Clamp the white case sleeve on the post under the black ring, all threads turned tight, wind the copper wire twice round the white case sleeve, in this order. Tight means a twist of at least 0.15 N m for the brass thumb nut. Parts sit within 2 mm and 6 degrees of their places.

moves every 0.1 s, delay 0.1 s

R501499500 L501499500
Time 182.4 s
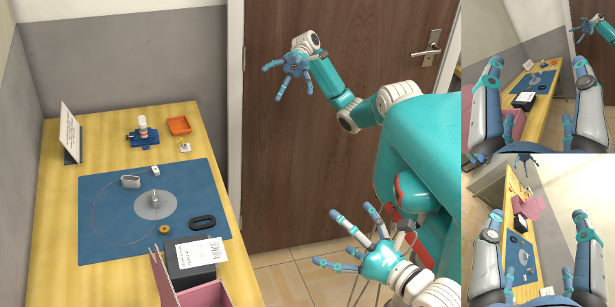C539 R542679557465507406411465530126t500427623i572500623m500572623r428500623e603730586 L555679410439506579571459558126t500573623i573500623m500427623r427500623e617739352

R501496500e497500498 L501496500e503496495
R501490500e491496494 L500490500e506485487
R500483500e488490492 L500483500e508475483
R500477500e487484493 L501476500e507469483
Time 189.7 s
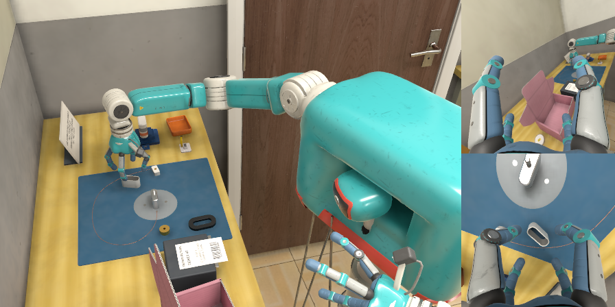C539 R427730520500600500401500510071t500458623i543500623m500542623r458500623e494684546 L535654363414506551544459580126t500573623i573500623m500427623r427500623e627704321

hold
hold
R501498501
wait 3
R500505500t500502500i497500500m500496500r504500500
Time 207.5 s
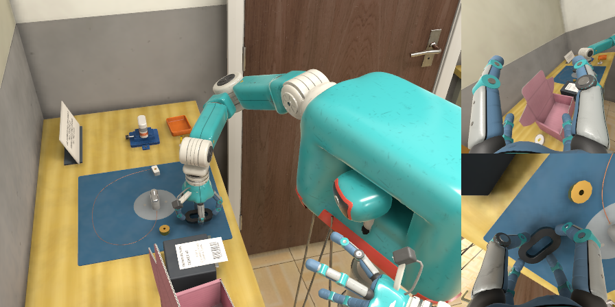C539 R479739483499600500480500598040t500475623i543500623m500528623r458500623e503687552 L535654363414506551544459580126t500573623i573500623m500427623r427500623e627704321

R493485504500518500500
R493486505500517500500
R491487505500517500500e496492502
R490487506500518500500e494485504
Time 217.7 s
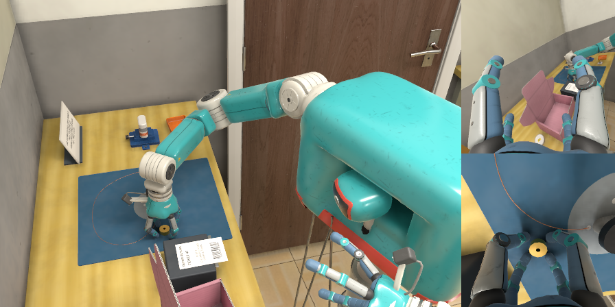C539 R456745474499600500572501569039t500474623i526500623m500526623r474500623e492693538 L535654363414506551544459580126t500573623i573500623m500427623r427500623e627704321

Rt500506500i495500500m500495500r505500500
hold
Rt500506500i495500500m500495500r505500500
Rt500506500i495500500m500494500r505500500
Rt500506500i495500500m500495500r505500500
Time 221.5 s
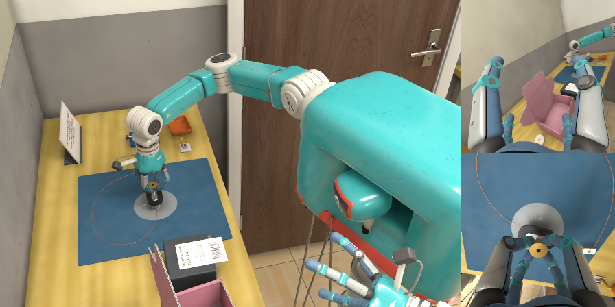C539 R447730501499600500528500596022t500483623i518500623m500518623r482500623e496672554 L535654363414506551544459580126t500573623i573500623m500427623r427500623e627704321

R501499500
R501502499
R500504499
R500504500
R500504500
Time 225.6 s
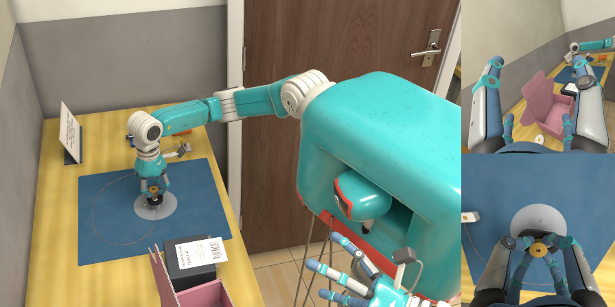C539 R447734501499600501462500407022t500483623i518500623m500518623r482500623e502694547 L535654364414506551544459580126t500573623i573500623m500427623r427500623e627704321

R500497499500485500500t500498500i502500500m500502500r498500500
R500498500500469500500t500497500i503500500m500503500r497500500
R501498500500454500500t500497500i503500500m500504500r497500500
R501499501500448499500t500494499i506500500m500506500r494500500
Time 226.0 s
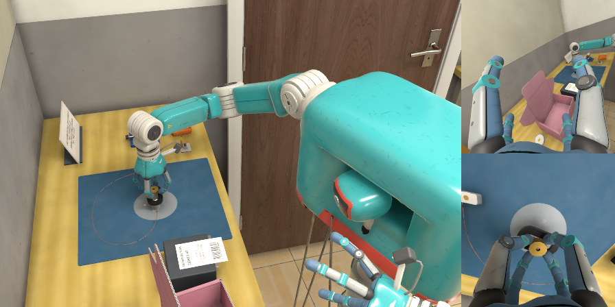C539 R447734501499600501496501400028t500479624i521500623m500520623r480500623e501691548 L535654363414506551544459580126t500573623i573500623m500427623r427500623e627704321

R501499501500446499500r496500500
R500499501500446500500t500497500i503500500r497500500e497487505
R500499500500446500500
R501499500500446499500r499500500
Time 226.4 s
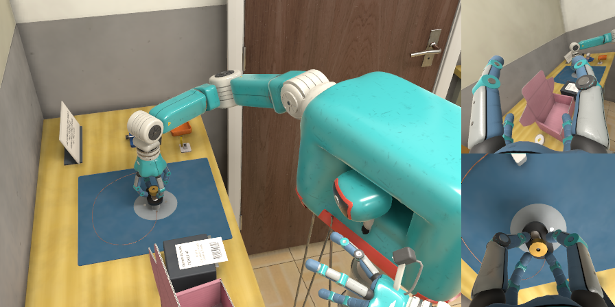C539 R447734501499600501576501435038t500474623i526500623m500526623r475500623e499682551 L535654363414506551544459580126t500573623i573500623m500427623r427500623e627704321

R501498501500446499500
R500498501499446500500
R500499501499446500500e498491502
R501499500500446500500
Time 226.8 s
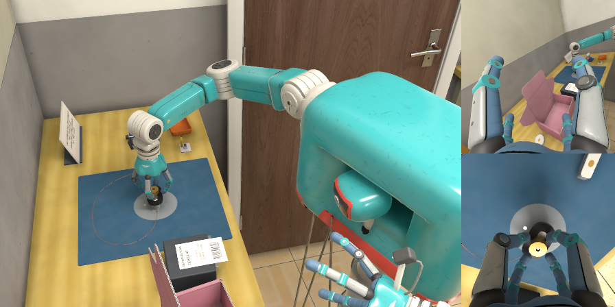C539 R447733501499600500599501511038t500474624i526500623m500526623r475500623e497676553 L535654363414506551544459580126t500573623i573500623m500427623r427500623e627704321

R501499500500446500500
R500499500500446500500
R500499501500446500500
R500498501500446500500
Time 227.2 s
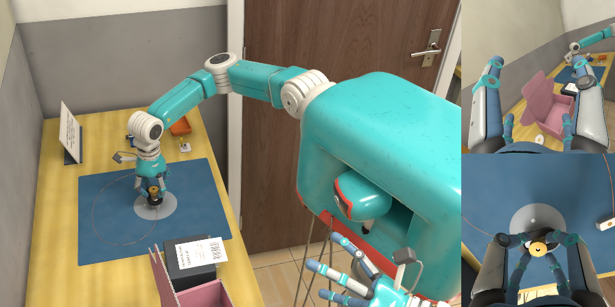C539 R447734501499600500568500573038t500474624i526500623m500526623r475500623e496672553 L535654363414506551544459580126t500573623i573500623m500427623r427500623e627704321

R501499500500446499500e498494500
R501499500500446499500
R500499501500446500500
R500498501500446500500
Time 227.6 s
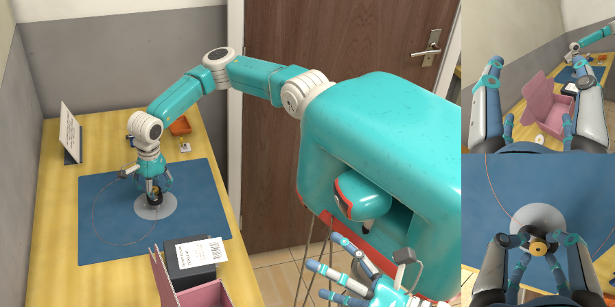C539 R447734501499600501484499599038t500474624i526500623m500526623r475500623e495667554 L535654363414506551544459580126t500573623i573500623m500427623r427500623e627704321

R501498500500446500500
R500499500500446500500e499496500
R500499500500445499500
R500499500500445499500
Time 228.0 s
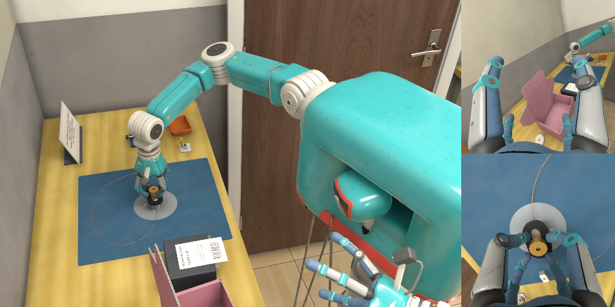C539 R447734501499600501417499556038t500474624i526500623m500526623r475500623e494665554 L535654363414506551544459580126t500573623i573500623m500427623r427500623e627704321

R500499501500446500500
R501499500500446500500
R501498500500446499500
R500498500500446499500e499499499
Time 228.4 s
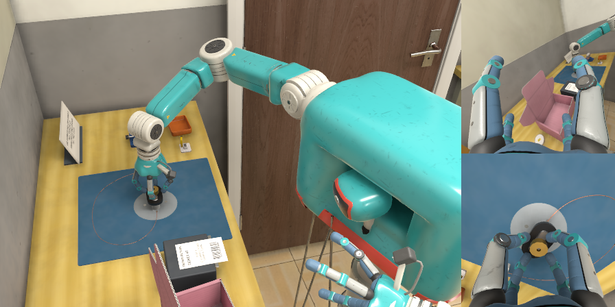C539 R447733501499600500403500478038t500474624i526500623m500526623r475500623e493661553 L535654363414506551544459580126t500573623i573500623m500427623r427500623e627704321

R500499501500450500500
R501500501500469500500
R501499501500488500500
hold
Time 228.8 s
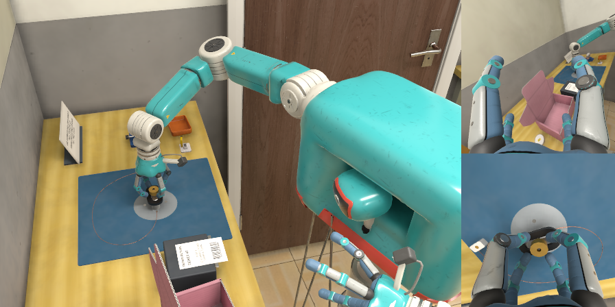C539 R447734501499600500424500435038t500474624i526500623m500526623r475500623e493661553 L535654363414506551544459580126t500573623i573500623m500427623r427500623e627703321

hold
R500499500500501500500t500505500i496500500m500495500r504500500
Rt500506500r505500500
R501499500500501500500t500506500i495500500m500494500
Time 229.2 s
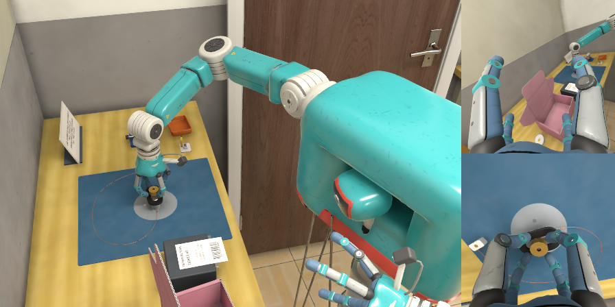C539 R447734501499600500424500435034t500477624i524500623m500524623r476500623e493661553 L535654363414506551544459580126t500573623i573500623m500427623r427500623e627703321

Rt500506500i495500500m500494500r505500500
R500498500500501500500t500506500i495500500m500494500r505500500
R500499501500505500500t500506499i495500500m500499499r505500500
R500499501500523500500t500501499i499500500r505500500
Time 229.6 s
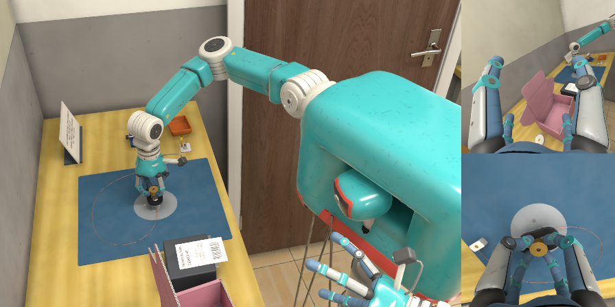C539 R447733501499600500422500438024t500482624i520500624m500520624r481500624e493661553 L535654363414506551544459580126t500573623i573500623m500427623r427500623e627703321

R500499500500542500500t500506497i494500497m500492496r505500497
R500499500500550501500t500511495i486500493m500483493r512500494
R500499500500552501500t500516492i480500489m500478489r518500489
R500498500500553500500t500516492i480500489m500478489r519500490
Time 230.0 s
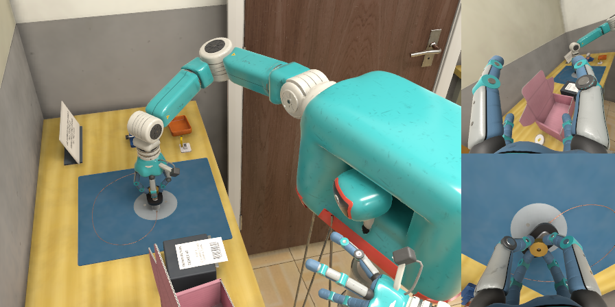C539 R447734501499600501400499502022t500483624i518500623m500518623r483500623e493662553 L535654363414506551544459580126t500573623i573500623m500427623r427500623e627703321

R500498501500553500500r518500490e503510501
R500498501500553501500
R500498501500553501500m500479490
R500498501500553501500
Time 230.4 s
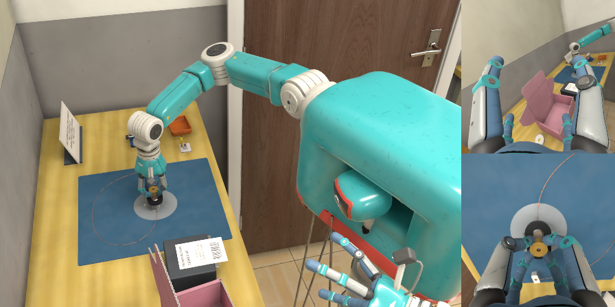C539 R447734500500600500425500566021t500483624i518500623m500518623r483500622e494665554 L535654363414506551544459580126t500573623i573500623m500427623r427500623e627704321

R500498501500553501500
R500498501500553500500
R500498501500552500500
R500498501500552500500
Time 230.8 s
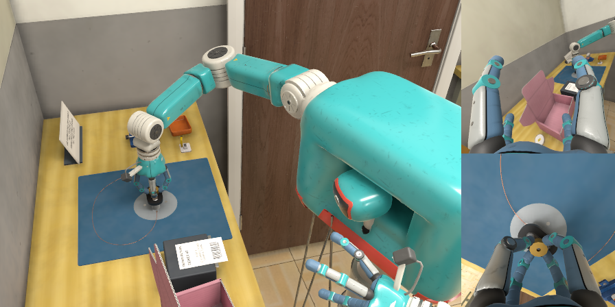C539 R447734500500600500494500600021t500483624i518500623m500518623r483500622e495667554 L535654363414506551544459580126t500573623i573500623m500427623r427500623e627703321

R500498501501553500500e503510500
R500498501501553500500
R500498502500553501500
R500498502500553501500
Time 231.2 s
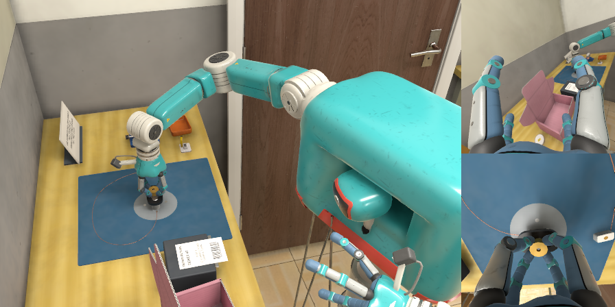C539 R447734500500600500567500574021t500483624i518500623m500518623r483500623e496671553 L535654363414506551544459580126t500573623i573500623m500427623r427500623e627704321

R501498501501553500500
R501498501501553500500e503513498
R501498501500552501500
R501498501500552501500
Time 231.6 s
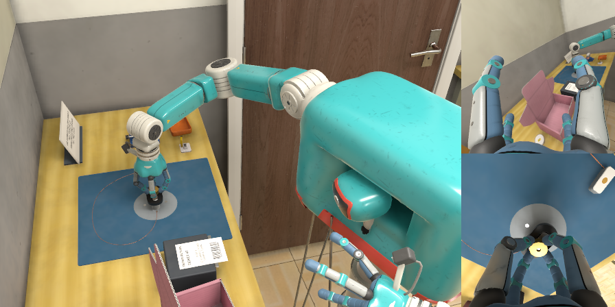C539 R447734500499600500600501494021t500483624i518500623m500518624r483500623e497677553 L535654363414506551544459580126t500573623i573500623m500427623r427500623e627704321

R501498501500553500500
R501498501500553500500
R501498500500553500500e504516495
R501498500500552500500
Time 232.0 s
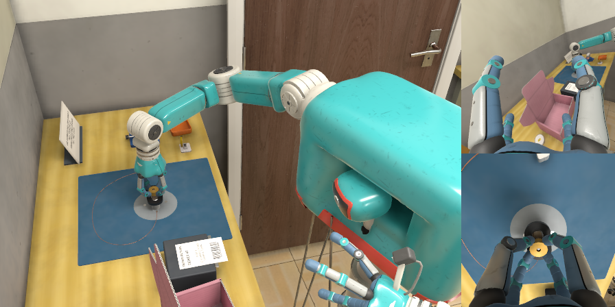C539 R447734501499600500573501432021t500483624i518500623m500518624r483500623e498681552 L535654363414506551544459580126t500573623i573500623m500427623r427500623e627704321

R501498500500552500500
R501498500500553500500
R501498499500553500500
R501498499500553501500
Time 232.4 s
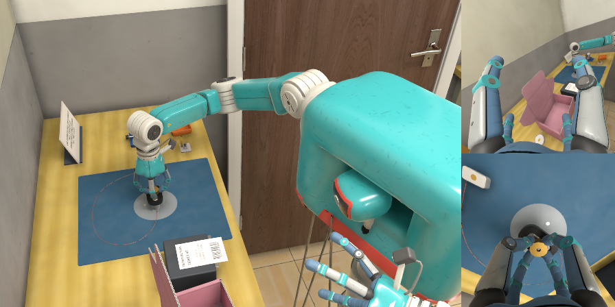C539 R447734501500600500503500400021t500483624i518500623m500518624r483500622e500688549 L535654363414506551544459580126t500573623i573500623m500427623r427500623e627703321

R501497499500549501500e504518491
R501497499500530500500
R501498499500511500500
hold
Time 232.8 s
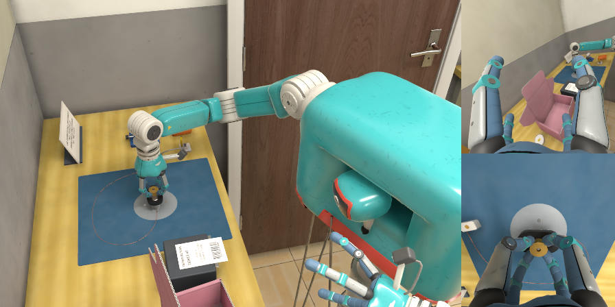C539 R447734501499600500448500415021t500483624i518500623m500518624r483500623e502694546 L535654364414506551544459580126t500573623i573500623m500427623r427500623e627704321

hold
Rt500512494i486500493m501484492r514500493
R500497499500498500500t500504498i495500498m500494498r505500498
R500497500500493500500t500499500i501500500m500501500r499500500
R500498500500485500500t500498500i502500500m500502500r498500500
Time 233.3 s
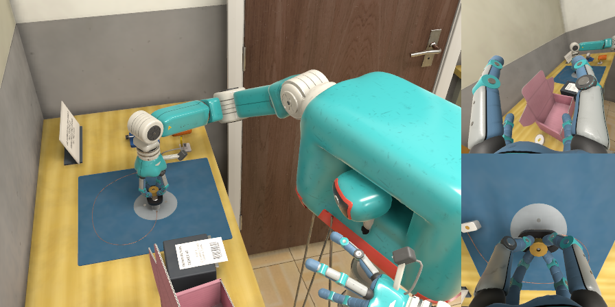C539 R447734501499600500449500414023t500482624i519500623m500518624r482500623e502694546 L535654364414506551544459580126t500573623i573500623m500427623r427500623e627704321

R500498500500469500500t500497500i503500500m500503500r497500500
R501498501500453499500t500497500i504500500m500504500r496500500
R501499501500446499500t500493499i506500500m500506500r493500500
R501500501500446500500t500495499i504500500r495500500
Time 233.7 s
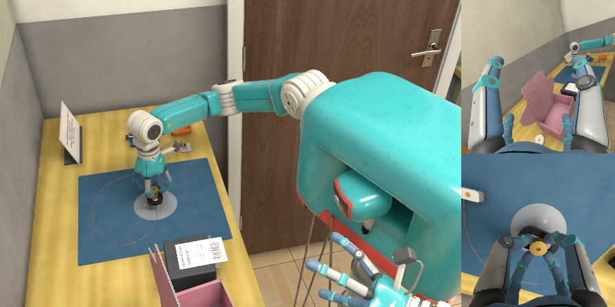C539 R447733501500600500501500400030t500478624i523500623m500522624r479500623e500689549 L535654363414506551544459580126t500573623i573500623m500427623r427500623e627704321

R501499501500445500500m500503499e497487505
R500498501500445500500
R500499500500445499500
R500499500500445500500
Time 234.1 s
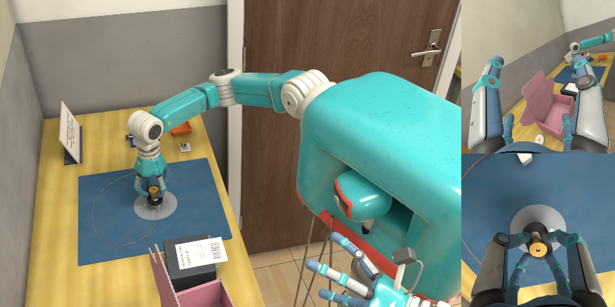C539 R447734501500600501580501441038t500474623i526500623m500526623r474500623e498681552 L535654363414506551544459580126t500573623i573500623m500427623r427500623e627704321

R500499500500445500500
R501499501500445499500
R500498501500445500500e498490502
R500498500499445500500
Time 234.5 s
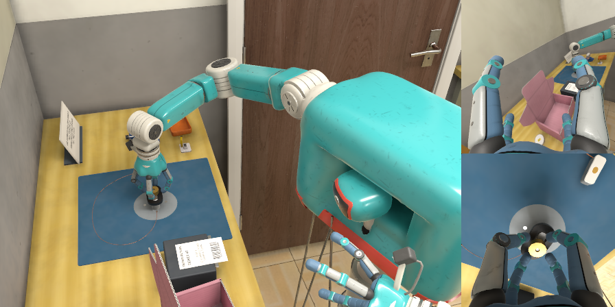C539 R447734501499600501600500509038t500474623i526500623m500526623r474500623e497676553 L535654363414506551544459580126t500573623i573500623m500427623r427500623e627704321

R501499500500445500500
R501499501500445500500
R500499501500445499500
R500499501500445499500e498494500
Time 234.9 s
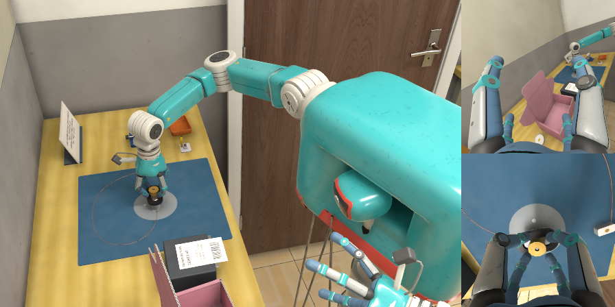C539 R447734501499600500561500579038t500474623i526500623m500526623r474500623e496671554 L535654363414506551544459580126t500573623i573500623m500427623r427500623e627704321

R500498500500445500500
R501499500500445500500
R501499500500445500500
R501499500500445499500
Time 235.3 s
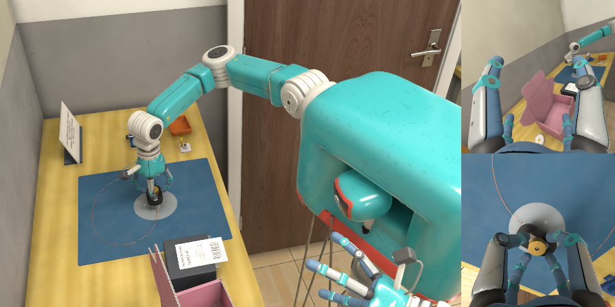C539 R447734501499600501483499598038t500474623i526500623m500526623r474500623e495667554 L535654363414506551544459580126t500573623i573500623m500427623r427500623e627704321

R500498500500445499500e498494500
R500498501500445500500
R501499501500445500500
R501499500500445499500
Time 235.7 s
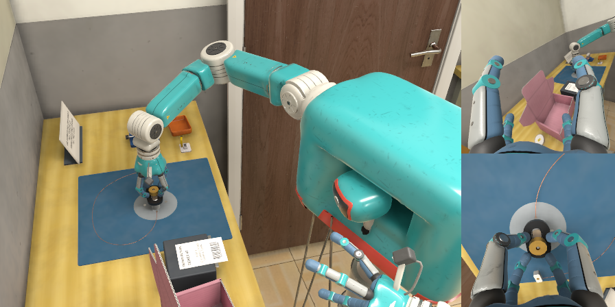C539 R447733501499600501416499554038t500474623i526500623m500526623r474500623e494664554 L535654363414506551544459580126t500573623i573500623m500427623r427500623e627704321

R500499500500445499500e499499499
R499499501500445500500
R500499501500445500500
R501499500500448499500
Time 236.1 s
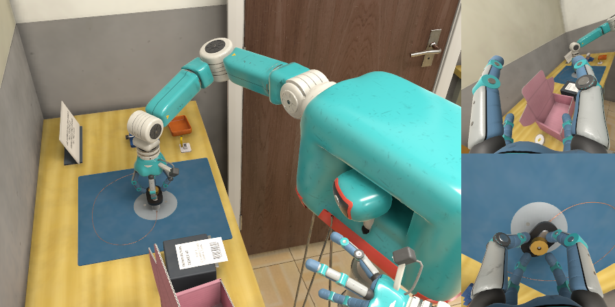C539 R447734501499600501406499465038t500474623i526500623m500526623r474500623e493661553 L535654363414506551544459580126t500573623i573500623m500427623r427500623e627704321

R501498500500468500500
R500499500500489500500
hold
hold
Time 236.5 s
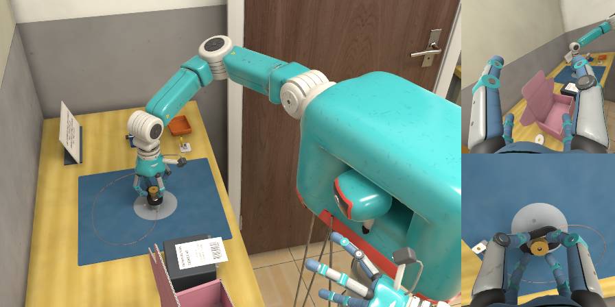C539 R447734501499600501421500439038t500474623i526500623m500526623r474500623e493660553 L535654363414506551544459580126t500573623i573500623m500427623r427500623e627704321

Rt500504500i496500500m500496500r504500500
Rt500505500i495500500r505500500
Rt500505500i495500500m500496500
R501499500500501500500t500505500i495500500m500495500r505500500
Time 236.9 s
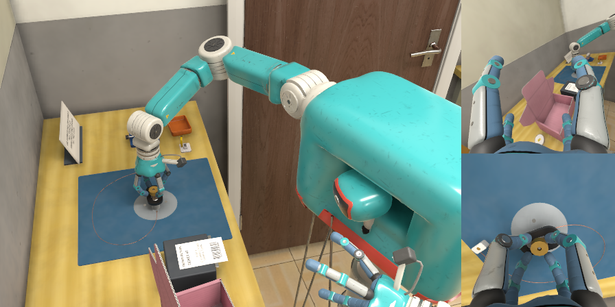C539 R447734501499600501420500440030t500479623i522500623m500523623r478500623e493660553 L535654363414506551544459580126t500573623i573500623m500427623r427500623e627704321

Rt500505500i495500500r505500500
R501498501500504500500t500505500i500500499m500495500r505500500
R500498501500524500500t500501500i501500500m500499500r505500500
R500499501500544500500i498500499r501500499
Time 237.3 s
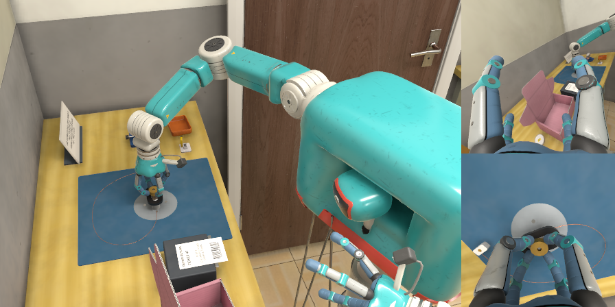C539 R447733501499600501416500446025t500482624i521500623m500520624r482500623e493660553 L535654363414506551544459580126t500573623i573500623m500427623r427500623e627704321

R500499500500553501500t500506497i489500496m500491496r507500496e502507501
R500499500500555501500t500511495i483500493m500486494r512500494
R500499500500556501500t500511495m500486494r513500494
R500498501500555501500t500511495i484500493
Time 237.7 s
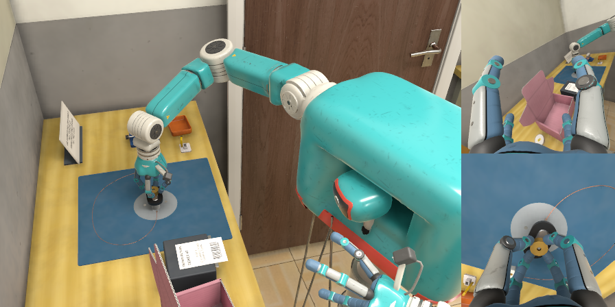C539 R447734501500600500402499522022t500482623i519500623m500518623r484500623e493663553 L535654363414506551544459580126t500573623i573500623m500427623r427500623e627704321

R500498501500555501500t500512494i483500492m500485493r515500493
R499498501500556500500t500514493i481500490m500483491r516500491e502509500
R499498501500556500500t500515492i480500489m500482490r518500490
R499498501500555501500i480500490
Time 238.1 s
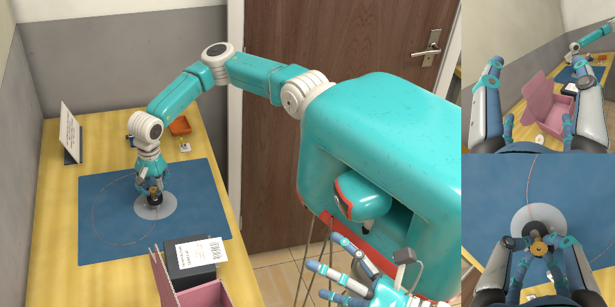C539 R447734501500600500460500592022t500483623i519500623m500518623r484500622e494666554 L535654363414506551544459580126t500573623i573500623m500427623r427500623e627704321

R499498502500555501500
R499498502500556501500t500514493i480499490e503509500
R499498502501556501500
R499498502501555500500
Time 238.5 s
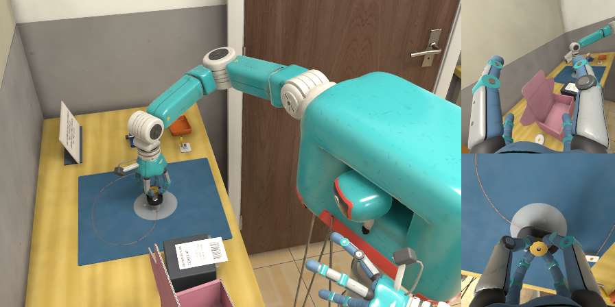C539 R447734500500600500531501595021t500483623i519500623m500518622r484500622e495669554 L535654363414506551544459580126t500573623i573500623m500427623r427500623e627704321

R499498502501555500500
R499498503501556501500e503511499
R500498503500556501500
R500498503500556500500t500515492i481499490m501482491r518499490
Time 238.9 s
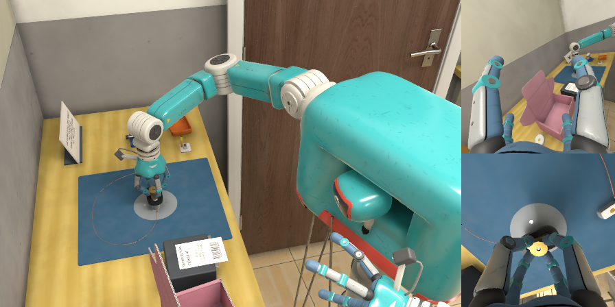C539 R447734500499600500591501541021t500483623i518500623m500518622r483500623e496673553 L535654363414506551544459580126t500573623i573500623m500427623r427500623e627704321

R500498503501555500500i481499490r518499490
R500498502501555500500i481499490r518499490
R501498502501556500500i481499491m501482491r519499490e504515497
R501498502501556500500i481498490r518498490
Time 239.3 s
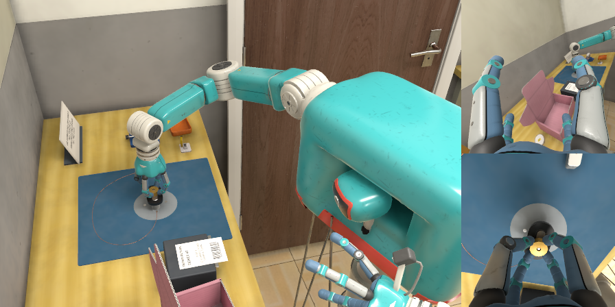C539 R447734500499600500592500460021t500483623i518500623m500518623r483500623e498678553 L535654363414506551544459580126t500573623i573500623m500427623r427500623e627704321

R501498502501555500500i481498490r518498490
R501498502500555500500i481498490r518498490
R501498501500555500500i481498490r518498490
R501498501500555500500i481498490r518498490e505518493
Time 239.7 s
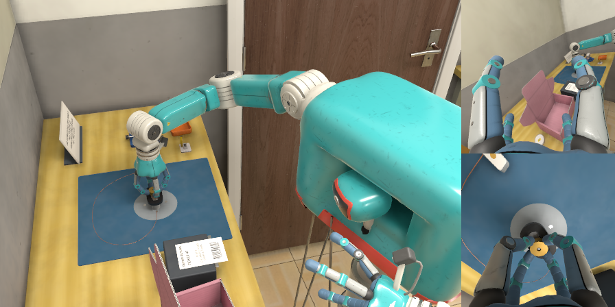C539 R447734501500600500523500403021t500483623i519500623m500518623r484500622e500686550 L535654363414506551544459580126t500573623i573500623m500427623r427500623e627704321

R501497500500556500500i481498490m501481490r518498490
R501497500501552500500i481498490m501481490r518498490
R501498500501532500500i481498490r518498490
R501497500500512501500i481498490r518498490
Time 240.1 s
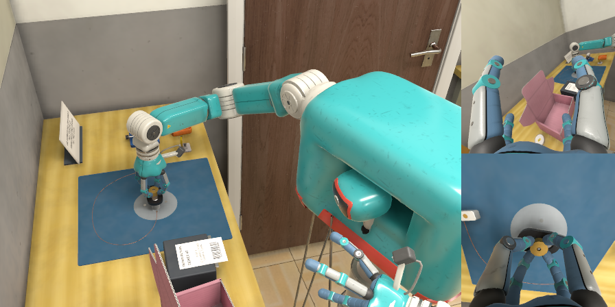C539 R447734501500600500458500409021t500483623i519500623m500518623r484500622e501691548 L535654364414506551544459580126t500573623i573500623m500427623r427500623e627704321

Ri481498490m501482490r518498490
Ri481498490r518498490
Ri481498490m501481490r518498490
Ri481498490m501482490r518498490
Ri481498490m501482490r518498490
R501496499i481498490m501482490r518498490
Ri481498490m501482490r518498490
Ri481498490m501482490r518498490
Ri481498491m501482491r518498491
Ri481498491m501482491r518498491
